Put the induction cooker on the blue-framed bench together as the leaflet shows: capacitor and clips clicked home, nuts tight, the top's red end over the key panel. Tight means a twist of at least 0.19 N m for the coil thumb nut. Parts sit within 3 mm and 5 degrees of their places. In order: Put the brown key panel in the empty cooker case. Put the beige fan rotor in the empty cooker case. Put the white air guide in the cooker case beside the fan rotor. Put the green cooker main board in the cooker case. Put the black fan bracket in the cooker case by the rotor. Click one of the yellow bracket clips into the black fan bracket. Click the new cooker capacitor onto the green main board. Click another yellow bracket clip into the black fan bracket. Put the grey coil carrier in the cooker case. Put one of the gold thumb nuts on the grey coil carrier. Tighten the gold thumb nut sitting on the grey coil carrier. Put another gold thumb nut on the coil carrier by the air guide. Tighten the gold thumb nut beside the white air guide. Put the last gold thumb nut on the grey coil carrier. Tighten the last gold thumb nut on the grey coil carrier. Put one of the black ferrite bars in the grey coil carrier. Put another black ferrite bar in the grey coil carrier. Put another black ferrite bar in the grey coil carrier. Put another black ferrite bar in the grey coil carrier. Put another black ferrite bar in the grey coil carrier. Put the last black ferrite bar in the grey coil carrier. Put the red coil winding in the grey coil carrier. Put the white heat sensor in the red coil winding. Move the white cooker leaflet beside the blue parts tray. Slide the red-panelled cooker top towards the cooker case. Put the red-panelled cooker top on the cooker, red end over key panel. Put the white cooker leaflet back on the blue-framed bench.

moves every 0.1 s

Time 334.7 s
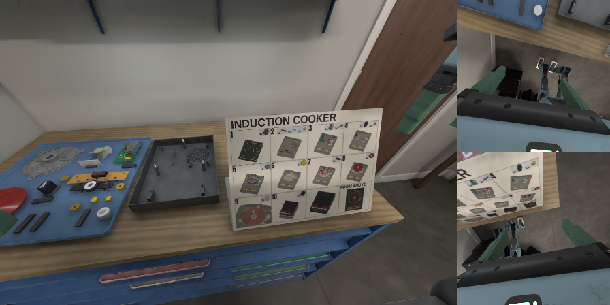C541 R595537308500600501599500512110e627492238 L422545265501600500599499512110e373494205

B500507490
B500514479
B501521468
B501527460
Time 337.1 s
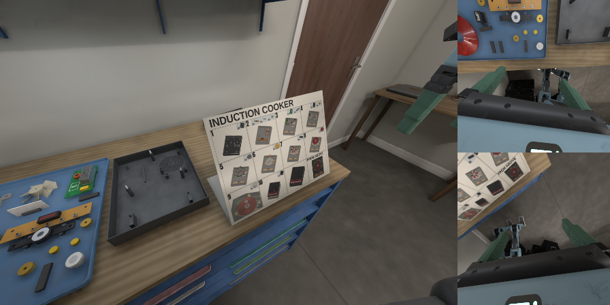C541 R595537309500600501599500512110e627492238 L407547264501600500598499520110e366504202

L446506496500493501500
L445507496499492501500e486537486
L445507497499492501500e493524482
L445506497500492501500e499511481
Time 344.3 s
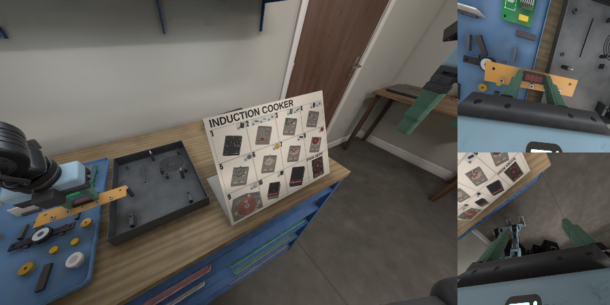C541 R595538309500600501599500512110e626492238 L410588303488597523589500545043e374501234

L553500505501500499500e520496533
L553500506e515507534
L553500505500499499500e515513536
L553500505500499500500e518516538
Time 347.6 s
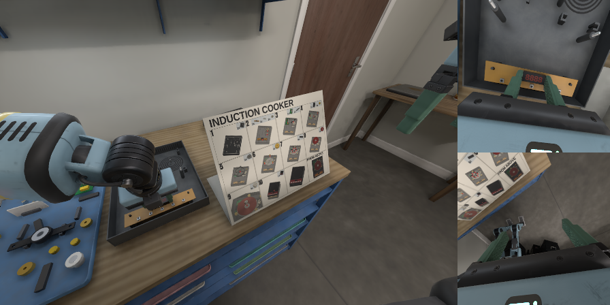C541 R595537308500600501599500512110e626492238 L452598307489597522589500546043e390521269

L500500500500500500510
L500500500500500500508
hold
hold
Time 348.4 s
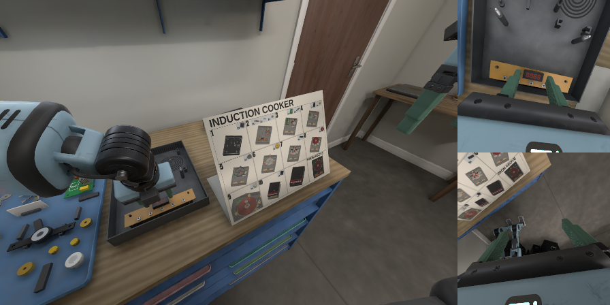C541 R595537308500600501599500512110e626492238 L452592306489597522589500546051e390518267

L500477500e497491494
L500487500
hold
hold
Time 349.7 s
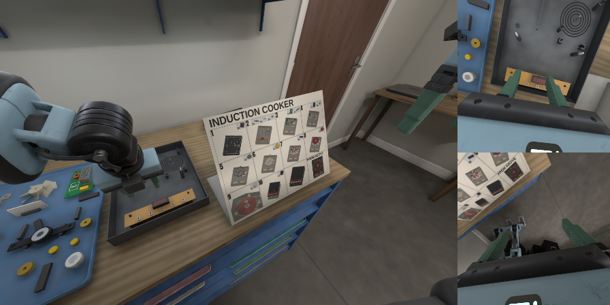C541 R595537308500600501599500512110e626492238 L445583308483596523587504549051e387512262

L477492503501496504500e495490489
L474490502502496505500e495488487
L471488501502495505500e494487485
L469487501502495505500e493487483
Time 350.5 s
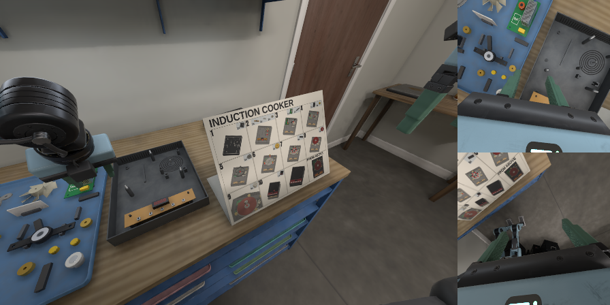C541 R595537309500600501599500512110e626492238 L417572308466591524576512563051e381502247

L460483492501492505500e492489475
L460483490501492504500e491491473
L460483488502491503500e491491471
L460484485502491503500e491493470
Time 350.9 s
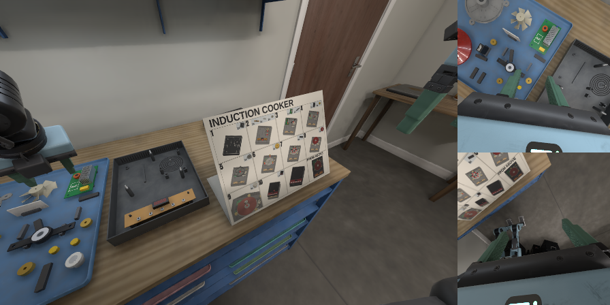C541 R595537309500600501599500512110e627492238 L400565304458588521567514573051e377498235

L460485483501491503500e491495469
L461486481501491501500e491498469
L463488479501491500500e491500468
L465491477500491499500e491502468
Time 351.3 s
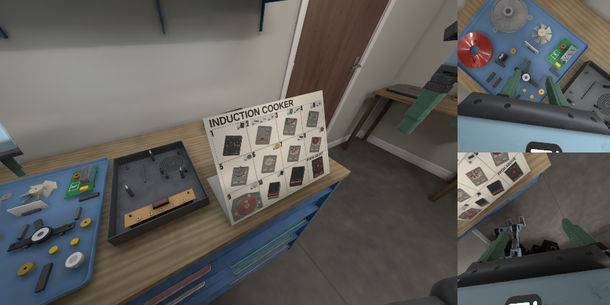C541 R595537309500600501599500512110e627492238 L383559295455588517557513581051e372497221

L467494475500491499500e491505469
L470496475500491498500e491508469
L473499475500492496500e491511470
L476503475500493495500e491513471
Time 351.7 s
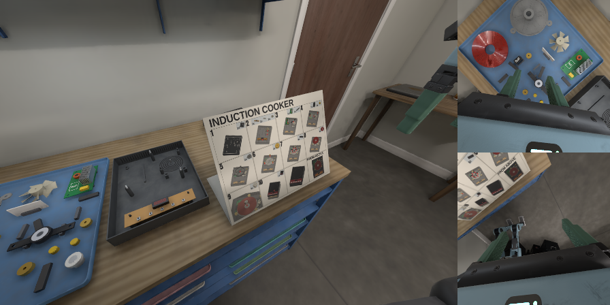C541 R595537308500600501599500512110e627492238 L371558285458590512547510588051e368501208

L479505476500494495500e492515473
L483509477499495494500e492517476
L486511479499496493500e492520479
L490512482499497493500
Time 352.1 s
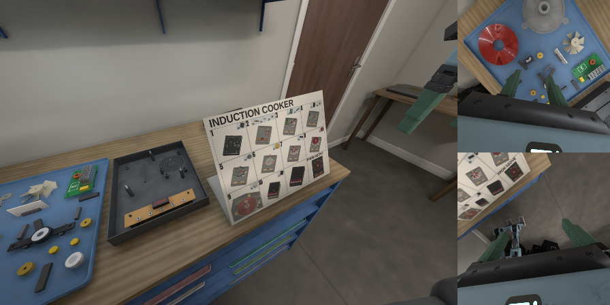C541 R595537308500600501599500512110e627492238 L364562275466594509542506590051e364509197

L494515484499498492500
L497516487499500492500e492525487
L500517490499501492500e492527490
L503518494499502492500e493525495
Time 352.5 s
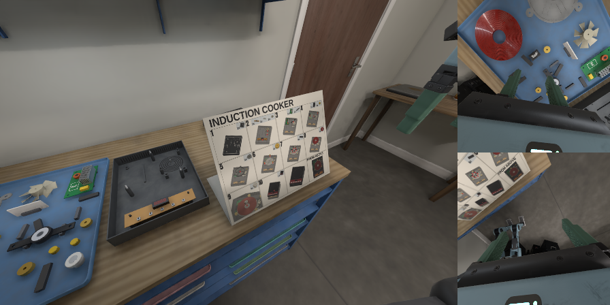C541 R595537308500600501599500512110e627492238 L363569270478597508543502590051e361519191

L507517496499503492500e493526497
L509516499499504492500e493526499
L511516501499505492500e494525502
L513515503499506493500e495522505
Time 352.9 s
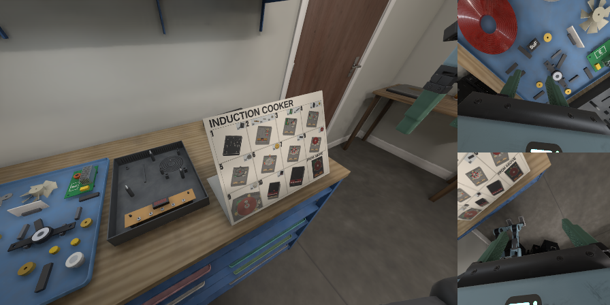C541 R595538309500600501599500512110e627492238 L367576270491599508549498587051e358530190

L515513505499507493500e496519508
L515511507499508494500e496518509
L515509507499508495500e496518511
L516507508499508496500e496516512
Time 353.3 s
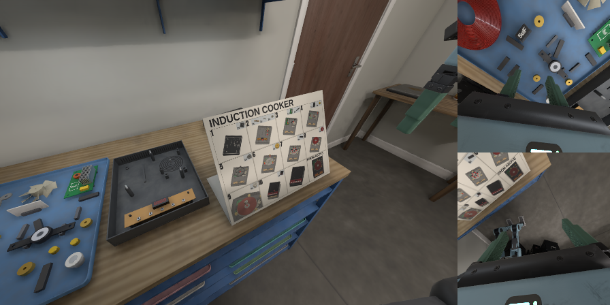C541 R595537308500600501599500512110e627492238 L374580273500600507559494581051e356538194

L517506509499509496500e498511514
L517505509499509497500e497509514
L516504509499509498500
L515502509499509498500
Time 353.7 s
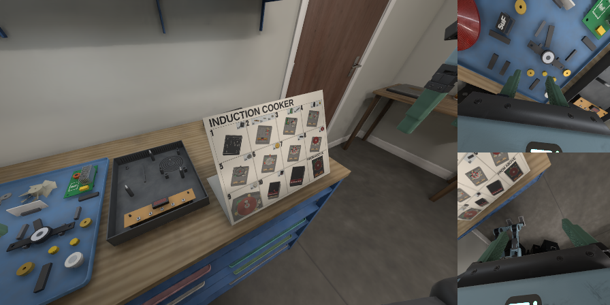C541 R595537308500600501599500512110e626492238 L381582277505600505569493572051e356542201

L514501509499508498500
Re500500501 L514500508499508499500e500501514
L513499507500508500500
L514497508500509501500
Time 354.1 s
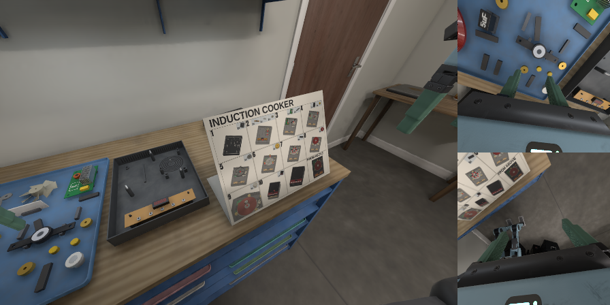C541 R595537308500600501599500512110e627492238 L386582280506600504577493563051e356544207

L512498507499509501500
L509498506499507501500e500497513
L508497505499506501500e500495511
Re499499500 L507497504499506502500e501494510
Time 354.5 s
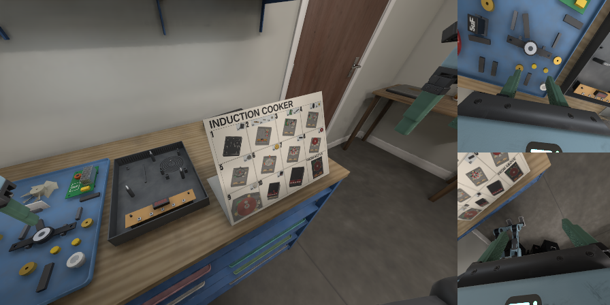C541 R595538309500600501599500512110e627492239 L390582282504600502583495555051e356543213

L506497503499505502500e500497509
L506496504500505501500e500497508
L505497503499504501500e500496507
L503497503499503502500e500496506
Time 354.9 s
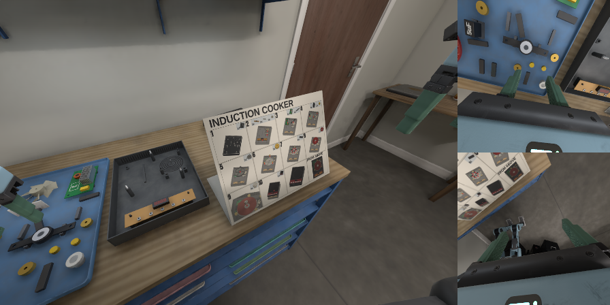C541 R595538309500600501599500512110e626492238 L393580284502600500587498549051e356541216

L503498502500503502500
L502498501500503501500
L502498501
Re499500500 L501499501500501501500e501495502
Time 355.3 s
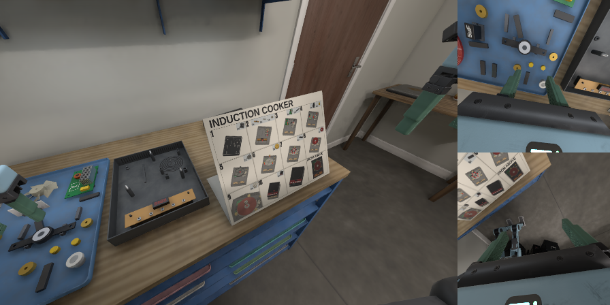C541 R595538309500600501599500512110e626492238 L394579284501600500589499546051e357541218

L501499501
L501499500500501500500
L500500500
hold
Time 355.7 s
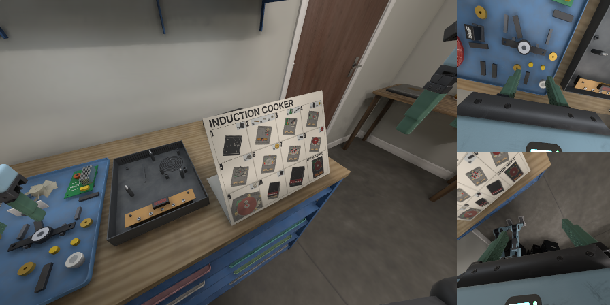C541 R595537309500600501599500512110e626492238 L394579284500600500589500545051e357539218

hold
L498501501500500500530
L486504508
L472507515499499500500
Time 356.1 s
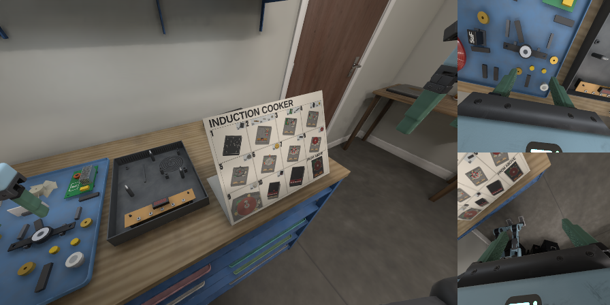C541 R595538309500600501599500512110e626492238 L389580287500600500589500546073e357540218

L461510522
L456512525500499500500
L454512526
L453512527500499500500
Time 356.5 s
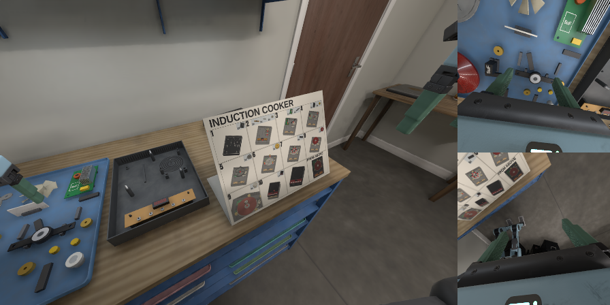C541 R595537309500600501599500512110e626492238 L371585298501600499588499547081e357541222

L454513526
L457514525
L471519517e504501516
L485522509e502502507
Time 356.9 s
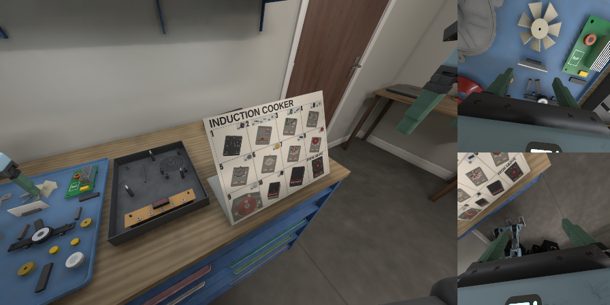C541 R595538309500600501599500512110e626492238 L356592307501600499588499547081e359542230

L494515503
hold
hold
hold
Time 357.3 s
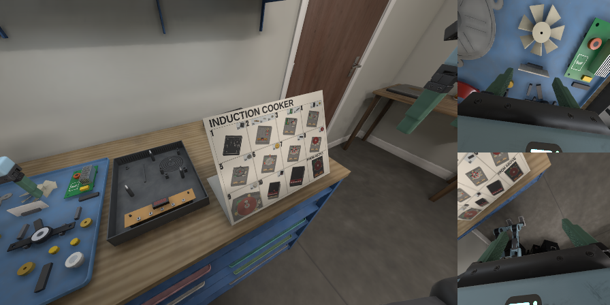C541 R595537308500600501599500512110e626492238 L355594307501600500588499547081e359542230

L500488500500499500509
L500475500
L501466501
L501464501
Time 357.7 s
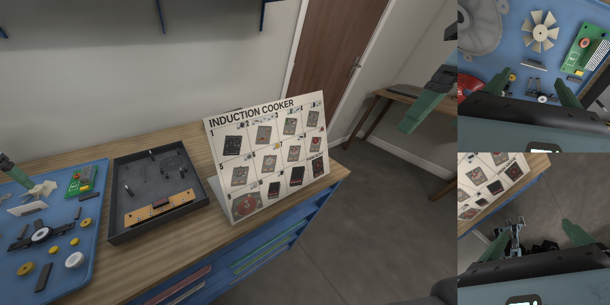C541 R595537308500600501599500512110e626492238 L355583307501600500588499548090e360540231

L500463500
L500464500
L500470500
L501476500
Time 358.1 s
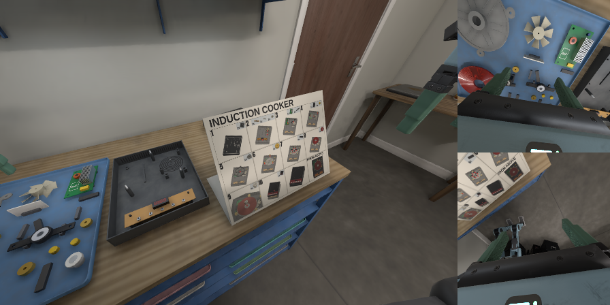C541 R595537308500600501599500512110e626492238 L355569307501600500588499548090e361536233

L500487500
hold
hold
L496508506500495500460
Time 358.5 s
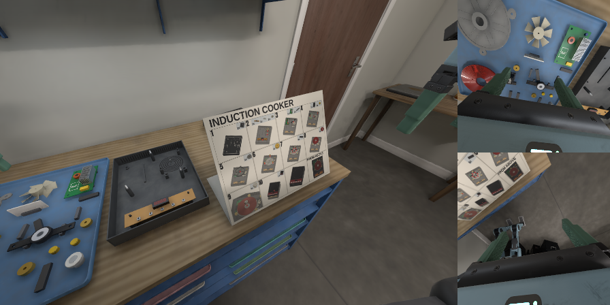C541 R595537308500600501599500512110e626492238 L355567307501600500587499549090e361535234

L492517513500490500460
L489524518500486500460e506503515
L487527521500484500470e507503518
L487528522500483501500e510506521
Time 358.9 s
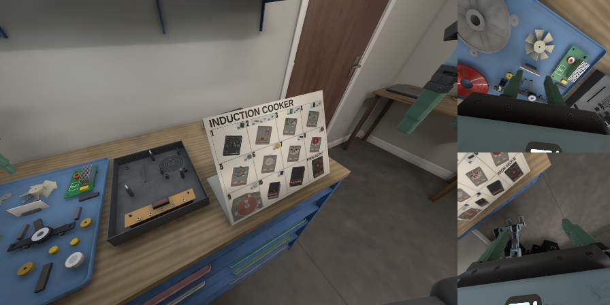C541 R595537309500600501599500512110e626492238 L350578316501600500575499566043e364536240

L487529521501483501500e509506522
L488528520501484501500e511508522
L489527517501486501500
L494527511501491500500
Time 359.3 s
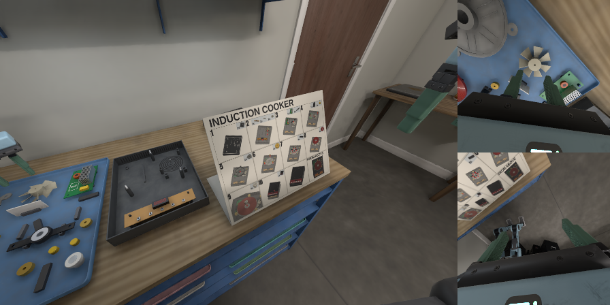C541 R595537308500600501599500512110e626491238 L345590324501600500558499581043e369539250

L497526504
L499515501
hold
L500500500
hold
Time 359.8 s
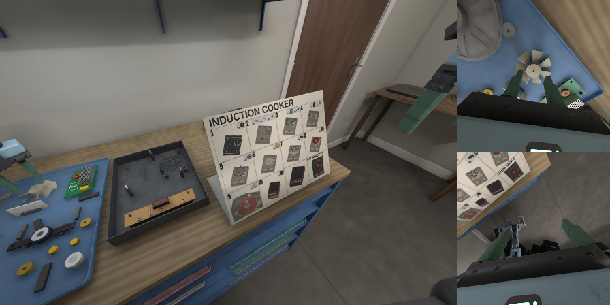C541 R595537308500600501599500512110e626492238 L345595324501600501557499582043e369542251

L500502500
L500510500
L500519500
L500519500
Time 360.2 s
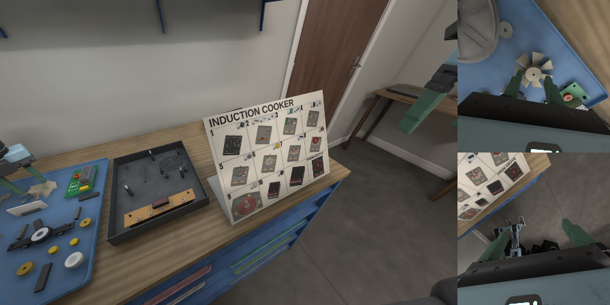C541 R595537308500600501599500512110e626492238 L345600324501600500557499582043e369544251

L500514500
L500507500
hold
L500500500
L500500500500500501460
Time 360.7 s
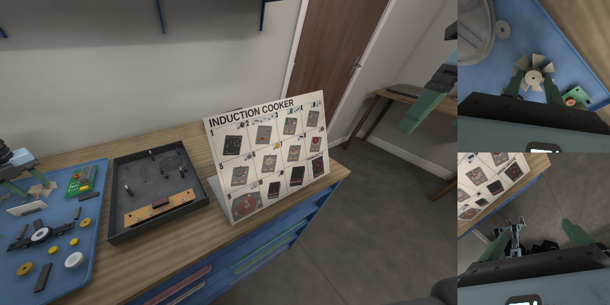C541 R595537308500600501599500512110e626492238 L345603324501600501557499582043e369546251

L500500500500500501460
L500500500500500500460
hold
hold
